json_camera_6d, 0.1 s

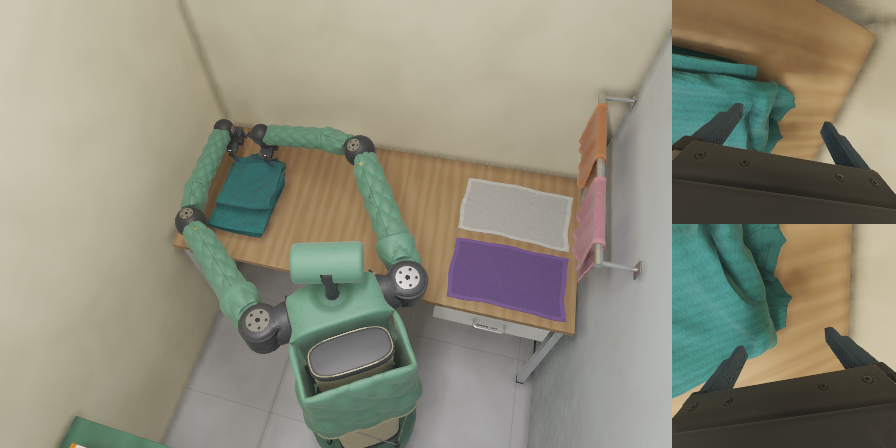R -286 -331 2324, 17 25 95, 22 -95 21, 109. L -450 -360 2361, 17 25 95, 22 -95 21, 109. Base. Camera 2698, -10 -53 -84
{"right": {"position": [-0.286, -0.331, 2.324], "rotation": [-0.962, -0.170, 0.215, 0.216, -0.953, 0.212], "gripper": 0.109}, "left": {"position": [-0.450, -0.360, 2.361], "rotation": [-0.962, -0.169, 0.216, 0.215, -0.953, 0.211], "gripper": 0.109}, "base": [0.000, 0.000, 0.000]}

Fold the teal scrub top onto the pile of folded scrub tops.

{"right": {"position": [-0.288, -0.332, 2.317], "rotation": [-0.961, -0.170, 0.216, 0.216, -0.953, 0.213], "gripper": 0.109}, "left": {"position": [-0.453, -0.361, 2.353], "rotation": [-0.961, -0.168, 0.217, 0.215, -0.953, 0.212], "gripper": 0.109}, "base": [0.000, 0.000, 0.000]}
